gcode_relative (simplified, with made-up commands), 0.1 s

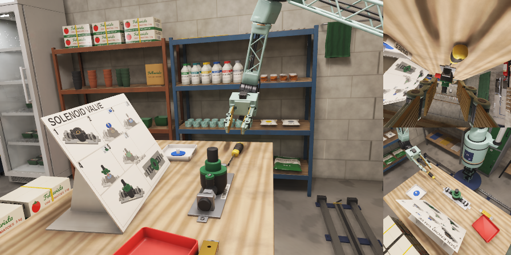R 652 -125 98, 7 95 -30, -100 5 -6, 46. Camera 520 949 362, 27 -93 -23, -96 -27 -6

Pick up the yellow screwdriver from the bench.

G91 G1 X-3.0 Y-4.0 Z-4.8 A1.1 B0.4 C-1.4 S46.3
